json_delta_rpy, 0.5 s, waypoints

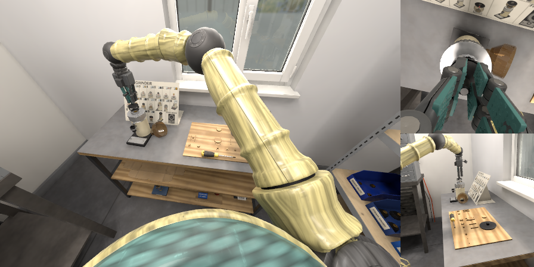R 893 181 269, -1 1 -100, -43 -90 -1, 13. Camera 129 -21 666, 69 -18 -70, -26 -97 0

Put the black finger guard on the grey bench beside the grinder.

{"arm": {"position": {"x": -112.3, "y": -46.7, "z": -10.5}, "rotation": {"roll": 0.2, "pitch": 0.1, "yaw": -27.4}, "grip": 0.08}}
